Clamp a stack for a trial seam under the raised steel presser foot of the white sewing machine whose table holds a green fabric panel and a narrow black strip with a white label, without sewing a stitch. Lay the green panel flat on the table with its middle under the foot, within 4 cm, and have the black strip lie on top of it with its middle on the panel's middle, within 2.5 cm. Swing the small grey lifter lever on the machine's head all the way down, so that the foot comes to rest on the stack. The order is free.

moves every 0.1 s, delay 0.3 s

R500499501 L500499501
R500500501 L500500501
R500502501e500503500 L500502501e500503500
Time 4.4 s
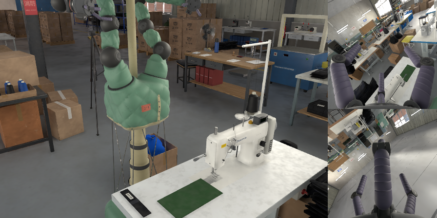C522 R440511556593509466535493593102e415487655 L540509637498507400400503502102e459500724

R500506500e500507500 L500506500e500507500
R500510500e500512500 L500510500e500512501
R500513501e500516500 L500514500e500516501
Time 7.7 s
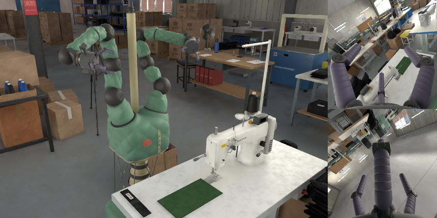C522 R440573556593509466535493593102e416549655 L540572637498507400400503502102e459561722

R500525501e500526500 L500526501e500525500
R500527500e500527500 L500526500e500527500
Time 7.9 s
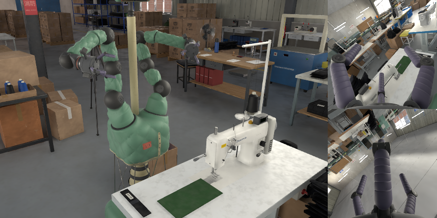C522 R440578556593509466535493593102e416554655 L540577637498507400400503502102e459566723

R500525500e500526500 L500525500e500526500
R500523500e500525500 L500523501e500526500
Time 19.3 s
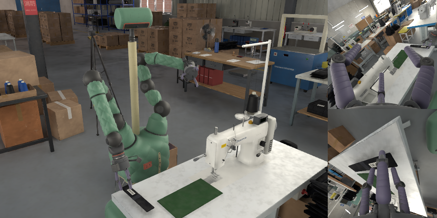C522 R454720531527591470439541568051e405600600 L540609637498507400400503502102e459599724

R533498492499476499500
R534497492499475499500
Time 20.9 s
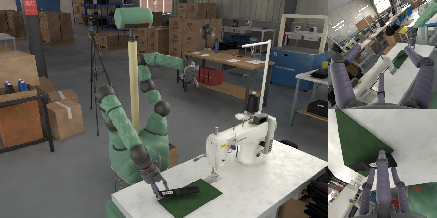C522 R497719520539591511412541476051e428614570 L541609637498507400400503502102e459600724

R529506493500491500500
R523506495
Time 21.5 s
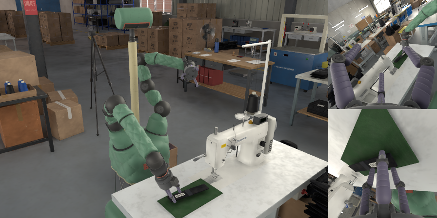C522 R511722516536591519419541459051e440623563 L541609637498507400400503502102e459600723

hold
hold
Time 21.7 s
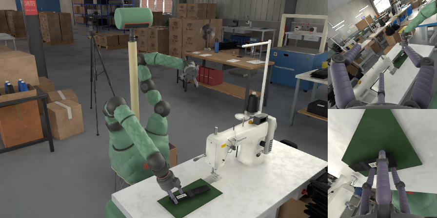C522 R512722516537591519419541459051e441624562 L541609637498507400400503502102e459600723

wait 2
R500501501500499500500
R500504501
R500507501
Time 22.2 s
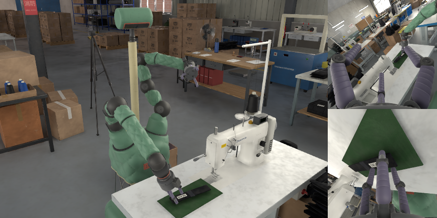C522 R512722516537591519419541459051e441624562 L541609637498507400400503502102e459599723

R500507501500499500519
R500505501
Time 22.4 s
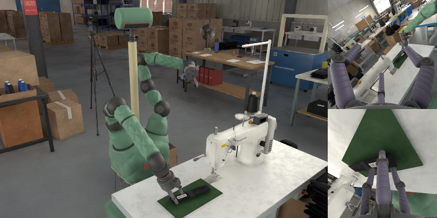C522 R512723516536591519419541458051e441624562 L541609637498507400400503502102e459599723

hold
hold
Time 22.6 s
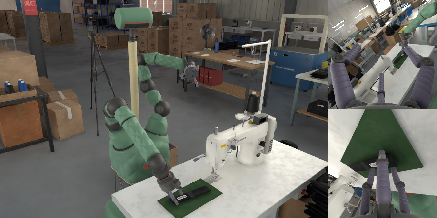C522 R512724516536591520419541458051e441625562 L541609637498507400400503502102e459600723

hold
hold
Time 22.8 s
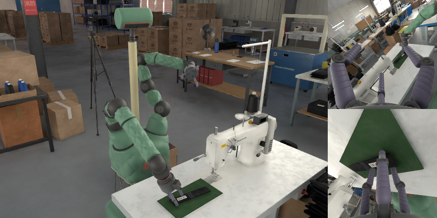C522 R512725516536591520419541457056e442625561 L541609637498507400400503502102e459600723

R500497501
R500493501499501500500
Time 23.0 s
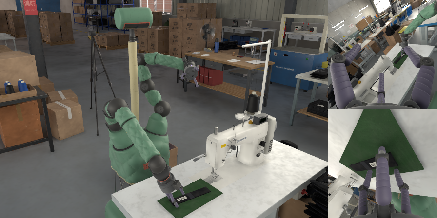C522 R512725516536591520419541457070e442626561 L541609637498507400400503502102e459600723

R499489501499503500500
R498488501500508500500
R497490501500514499500
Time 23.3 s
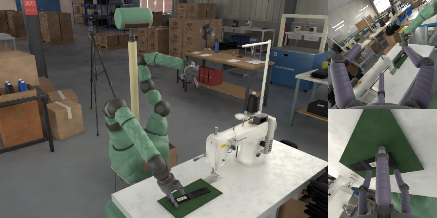C522 R512725516536591520419541458070e441625562 L541609637498507400400503502102e459600723

R496493500500519499500
R495495500500522500500
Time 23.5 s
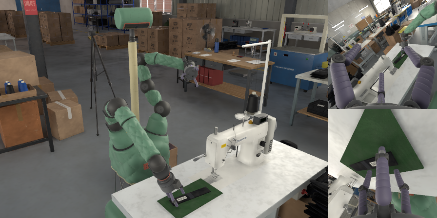C522 R512724516537591519419541459070e441624563 L541609637498507400400503502102e459600723

R494497500500524500500
R495498500500524500500
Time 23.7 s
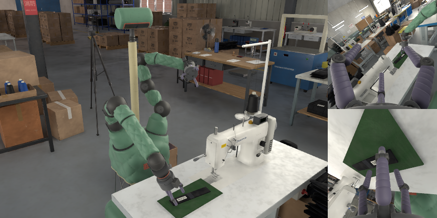C522 R512722516538591516416541466070e439622564 L541609637498507400400503502102e459599723

R495498501500524499500
R495497501500524500500
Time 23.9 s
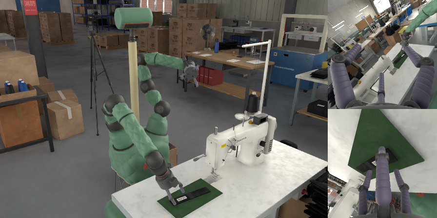C522 R511722515540591510412541477070e437620566 L541609637498507400400503502102e459599723

R494499501500523500500
R495500500500522500500
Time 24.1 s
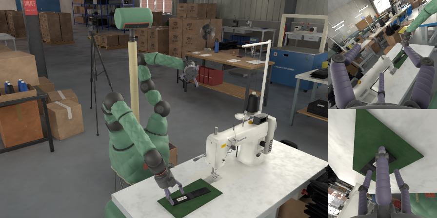C522 R510722515541591505410542490070e436618567 L541609637498507400400503502102e459599724

R496507500500516500500
R498512501500510500500
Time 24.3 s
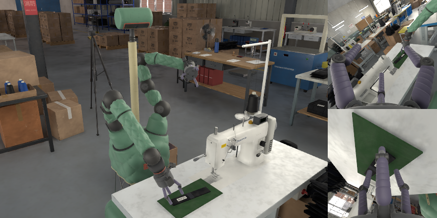C522 R509722516542591499409542503070e434616569 L541609637498507400400503502102e459599724

R499512501
R499509501
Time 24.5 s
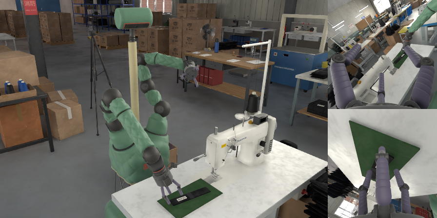C522 R509722515541591494410542514070e434615570 L541609637498507400400503502102e459599724

R499505501
R499502501
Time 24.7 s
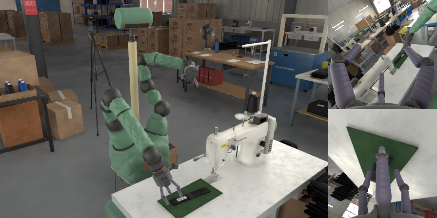C522 R508725515541591492411542519070e434616569 L541609637498507400400503502102e459599724

hold
hold
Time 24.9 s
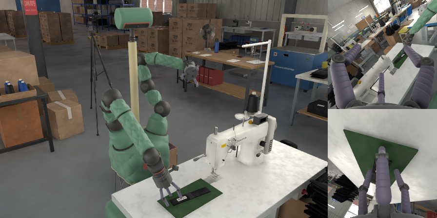C522 R508726515541591491411542520070e434617569 L541609637498507400400503502102e459599724

R500501505500500500500
R500501509
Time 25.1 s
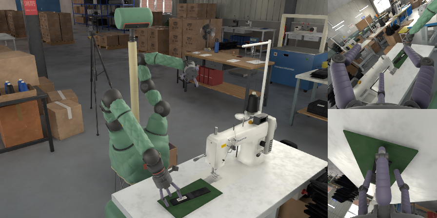C522 R508726515541591491411542520070e434617569 L541609637498507400400503502102e459599724

R501502517500502500500
R502502525500503500500
R505502534500505501500
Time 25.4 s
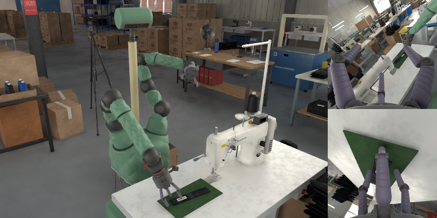C522 R508726515541591491411542520070e434616570 L541609637498507400400503502102e459599724

R507502541501506501500
R511502548501507501500e506487516
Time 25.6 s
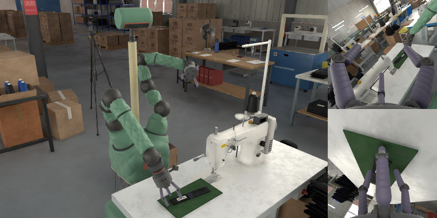C522 R508726518541591490412542521070e434615571 L541609637498507400400503502102e459599724

R514502551501507501500
R518502553501508500500
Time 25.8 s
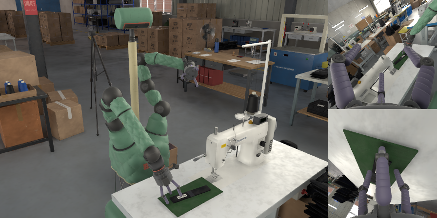C522 R509726523540591488412542523070e434613574 L541609637498507400400503502102e459599724

R522502552501508500500
R527502550501508499500
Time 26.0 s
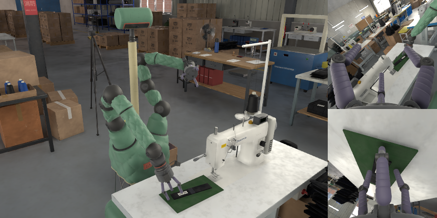C522 R511726530539591487413541527070e435611577 L541609637498507400400503502102e459600724

R531502548501509499500
R535502545500509499500
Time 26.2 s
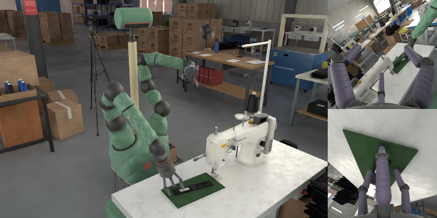C522 R514726538538591485414541531070e437610580 L541609637498507400400503502102e459600724

R538502541500509499500
R539502536500508499500
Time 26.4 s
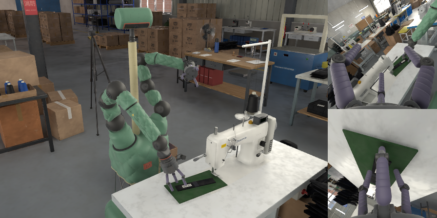C522 R519726546538591483416541535070e440610585 L541609637498507400400503502102e459600724

R538502531500507498500
R533502525500506498500
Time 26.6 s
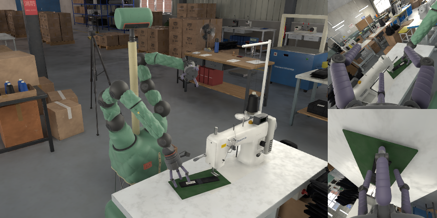C522 R525726553537591481418541540070e444612589 L541609637498507400400503502102e459600724

R528502520500504498500
R521502515500503499500
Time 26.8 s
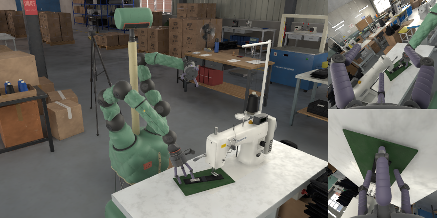C522 R531726559536591479420542544071e448613592 L541609637498507400400503502102e459600724

R514502510500502499500
R508502506
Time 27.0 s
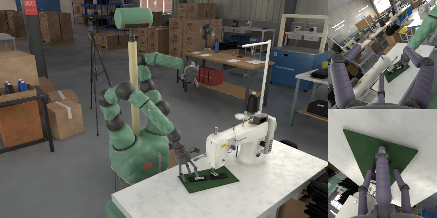C522 R537726563536590478422543546070e451615594 L541609637498507400400503502102e459600724

hold
hold
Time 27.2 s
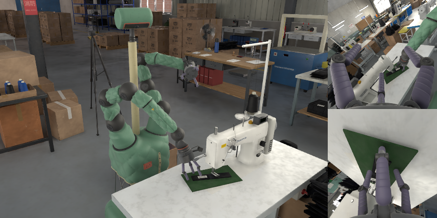C522 R540726565536590477423543548070e453616595 L541609637498507400400503502102e459600724

hold
R499500502
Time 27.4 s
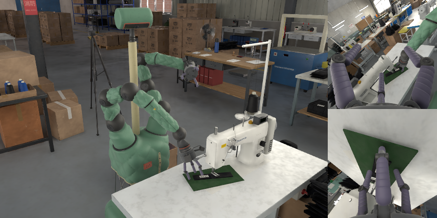C522 R542726565536590476424543548070e454616595 L541609637498507400400503502102e459600724

R498497502500500499478
R494491503
R489482504500499500460
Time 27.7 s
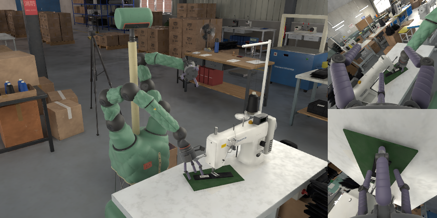C522 R542726566536590476424543548071e454616595 L541609637498507400400503502102e459600724

R485471503500497500460
R483465503501494500460
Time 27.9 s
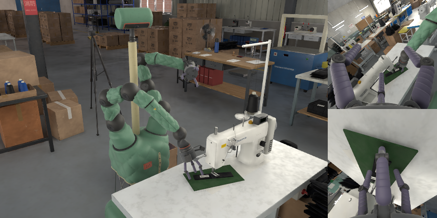C522 R542726566537590476424544548070e453616596 L541609637498507400400502502102e459600724

R485461501501489500470
R487460499500484500500
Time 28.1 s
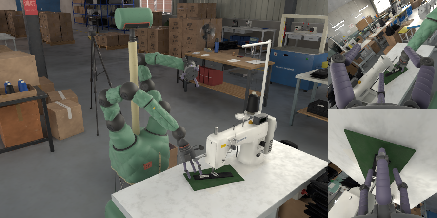C522 R540723566537590476424544548046e450613597 L541609637498507400400502502102e459600724

R491459497500480501500
R494459496500478501500
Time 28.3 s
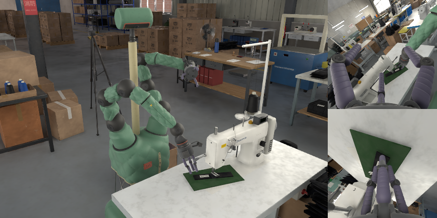C522 R537717567538590478422544545011e445609597 L541609637498507400400503502102e459600724

R496459496500476501500
R497460495500476500500
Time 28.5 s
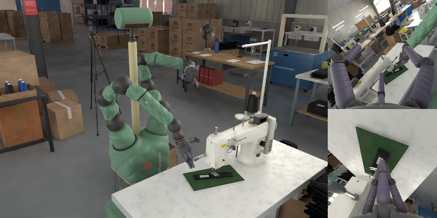C522 R535710567540590482418544537004e441604597 L541609637498507400400503502102e459600724

R497460495500475500500
R498462493501475500500
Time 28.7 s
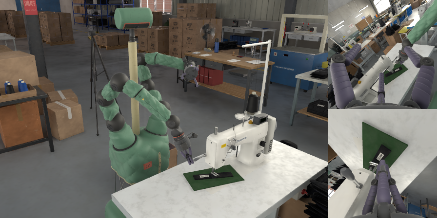C522 R534704566541590487414543526004e438601597 L541609637498507400400503502102e459600724

R501466490501475500500
R505473486500475501500
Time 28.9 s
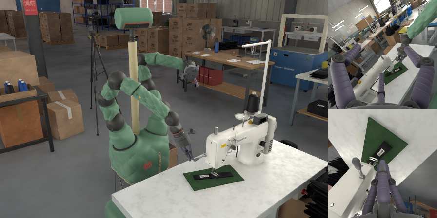C522 R534697565542590493411543514004e436599596 L541609637498507400400503502102e459600724

R510483482500477500500
R512493479500479500500
